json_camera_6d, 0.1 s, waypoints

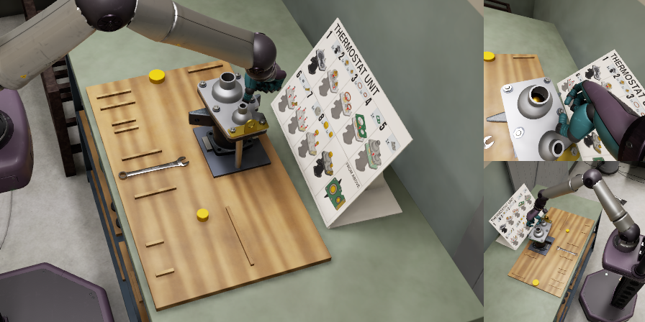R 24 -151 1610, -21 66 72, 44 -59 67, 10, tips 17 29 106, 18 65 108, 6 44 74, -10 40 66, -22 39 60. Base. Camera 2104, 5 -66 -75
{"arm": {"position": [0.024, -0.151, 1.610], "rotation": [-0.873, -0.457, 0.168, 0.441, -0.594, 0.673], "gripper": 0.010, "thumb": [0.017, 0.029, 0.106], "index": [0.018, 0.065, 0.108], "middle": [0.006, 0.044, 0.074], "ring": [-0.010, 0.040, 0.066], "little": [-0.022, 0.039, 0.060]}, "base": [0.000, 0.000, 0.000]}

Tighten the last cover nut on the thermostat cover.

{"arm": {"position": [0.028, -0.152, 1.594], "rotation": [-0.971, -0.237, -0.021, 0.156, -0.697, 0.700], "gripper": 0.011, "thumb": [0.017, 0.029, 0.106], "index": [0.018, 0.064, 0.108], "middle": [0.006, 0.044, 0.073], "ring": [-0.010, 0.040, 0.066], "little": [-0.021, 0.039, 0.059]}, "base": [0.000, 0.000, 0.000]}
